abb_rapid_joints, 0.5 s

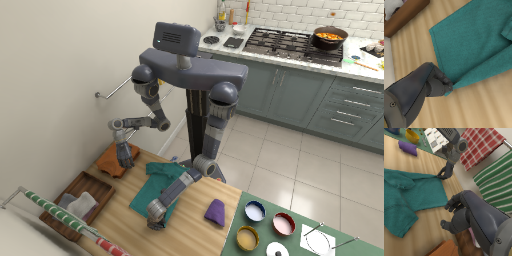R joints 12 -2 18 120 41 -100 -60, 359 -222 953, 6 6 -100, 71 70 8, 30, tips 15 24 124, 21 69 125, 4 69 126, -12 70 122, -28 72 109. L joints -7 41 -18 46 22 -79 -60, 532 70 810, -9 42 -91, -18 89 43, 0, tips 14 -43 125, 20 -54 127, 4 -51 126, -13 -47 121, -28 -49 110. Torso joints 672. Base. Camera 718 398 1899, -58 -33 -75, -43 90 -6
T_ROB_R: MoveAbsJ [11.5,-2.4,18.2,119.9,41.5,-100.4,-60.2], vmax, fine, tool0;
T_ROB_R: g_MoveTo 30.1;
T_ROB_R: Set_thumb [15.0,24.0,124.3];
T_ROB_R: Set_index [21.0,68.9,125.3];
T_ROB_R: Set_middle [4.3,69.3,125.5];
T_ROB_R: Set_ring [-12.4,70.0,121.6];
T_ROB_R: Set_little [-28.0,72.3,109.5];
T_ROB_L: MoveAbsJ [-7.0,40.5,-17.9,46.0,21.8,-79.1,-59.9], vmax, fine, tool0;
T_ROB_L: g_MoveTo 0.0;
T_ROB_L: Set_thumb [13.8,-43.3,125.1];
T_ROB_L: Set_index [19.7,-54.0,126.6];
T_ROB_L: Set_middle [3.8,-51.3,125.7];
T_ROB_L: Set_ring [-12.5,-46.9,121.5];
T_ROB_L: Set_little [-27.7,-48.6,109.6];
Set_torso [672.1];
Set_base [0.0,0.0,0.0];

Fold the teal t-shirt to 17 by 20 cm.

T_ROB_R: g_MoveTo 30.3;
T_ROB_R: Set_thumb [15.3,23.9,124.5];
T_ROB_R: Set_index [20.9,69.1,125.3];
T_ROB_R: Set_middle [4.3,69.5,125.6];
T_ROB_R: Set_little [-28.0,72.4,109.5];
T_ROB_L: MoveAbsJ [-6.7,40.3,-17.9,46.6,21.7,-79.4,-60.1], vmax, fine, tool0;
T_ROB_L: Set_thumb [18.4,-74.0,110.7];
T_ROB_L: Set_index [19.5,-33.7,118.4];
T_ROB_L: Set_middle [4.7,-43.2,121.3];
T_ROB_L: Set_ring [-12.5,-47.2,121.5];
T_ROB_L: Set_little [-27.7,-49.0,109.5];
